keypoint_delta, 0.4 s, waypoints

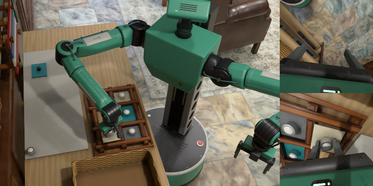R -80 1350 968, -5 98 18, -76 8 -64, 35. L 489 1135 688, 0 100 0, 83 0 -56, 110. Base. Camera 2195, 4 74 67, 100 -5 0

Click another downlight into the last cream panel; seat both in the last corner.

R502509501469504471522497515 L500500500500500500500500500 B500500500
